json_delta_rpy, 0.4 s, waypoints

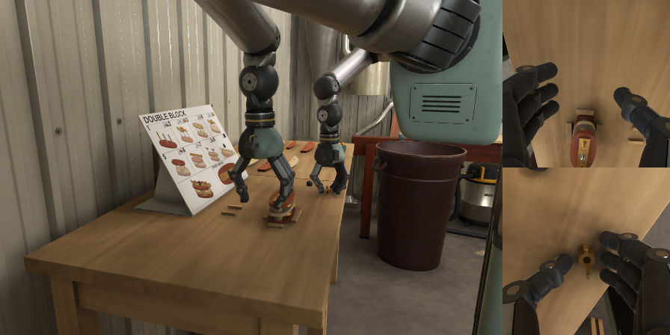R 369 -235 19, -3 -2 -100, -72 -69 4, 28, tips 0 -24 145, 23 22 147, 0 22 147, -23 22 146. L 353 209 120, -3 -1 -100, 97 23 -3, 59, tips 0 39 145, 23 -38 146, 0 -38 146, -23 -37 146. Base. Camera -8 820 361, 52 -82 -24, -85 -53 0

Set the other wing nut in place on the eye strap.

{"right": {"position": {"x": 0.0, "y": -0.1, "z": 0.5}, "rotation": {"roll": 0.0, "pitch": -0.1, "yaw": 0.0}, "grip": 0.18, "thumb": {"thumb_x": 0.0, "thumb_y": 3.0, "thumb_z": 0.0}, "index": {"index_x": 0.0, "index_y": -4.0, "index_z": 0.0}, "middle": {"middle_x": 0.0, "middle_y": -5.0, "middle_z": -1.0}, "ring": {"ring_x": 0.0, "ring_y": -3.0, "ring_z": 0.0}}, "left": {"position": {"x": -0.5, "y": 0.3, "z": 0.0}, "thumb": {"thumb_x": 0.0, "thumb_y": 0.2, "thumb_z": -0.1}, "index": {"index_x": 0.0, "index_y": -0.4, "index_z": 0.0}, "middle": {"middle_x": 0.0, "middle_y": -0.4, "middle_z": 0.0}, "ring": {"ring_x": 0.0, "ring_y": -0.6, "ring_z": -0.2}}, "base": {"forward": -0.2, "left": 0.1, "turn_left": 0.0}}
